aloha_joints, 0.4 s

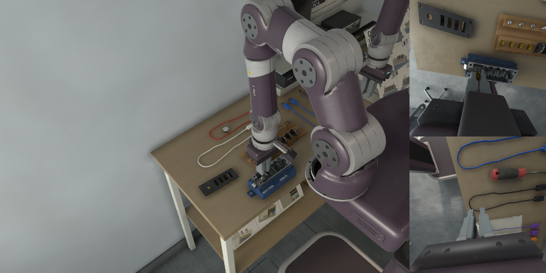R joints 29 19 50 106 1 5 60, 298 -318 123, -1 1 -100, 100 0 -1, 12. L joints -5 31 40 117 1 -8 4, 304 169 98, 1 0 -100, 0 -100 0, 9. Torso joints 816. Base. Camera -156 618 940, 60 -34 -73, -59 -80 -11
[-0.081, 0.537, 0.702, 2.035, 0.010, -0.143, 0.067, 0.10, 0.498, 0.335, 0.866, 1.852, 0.014, 0.095, 1.056, 0.13, 0.816, 0.000, 0.000, 0.000]

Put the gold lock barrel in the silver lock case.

[-0.075, 0.552, 0.709, 2.025, 0.009, -0.154, 0.062, 0.00, 0.498, 0.336, 0.866, 1.852, 0.014, 0.095, 1.056, 0.13, 0.816, 0.000, 0.000, 0.000]
